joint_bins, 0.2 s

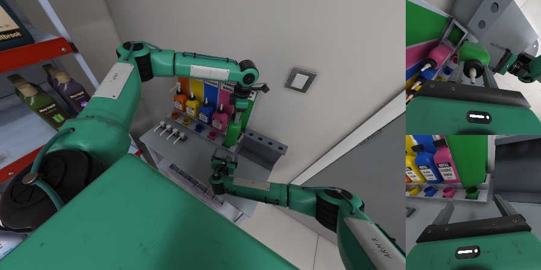R joints 59 -1 -115 88 -18 -82 -70, 540 166 82, 92 25 -29, 26 -96 0, 100. L joints 96 38 -101 96 94 -82 -6, 619 181 282, 0 0 -100, -89 -45 0, 44. Torso joints 705. Base. Camera 121 44 732, 54 35 -76, 55 -84 0

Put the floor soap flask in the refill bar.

128 128 128 128 128 128 128 232 132 123 132 110 134 121 143 90 128 128 128 128
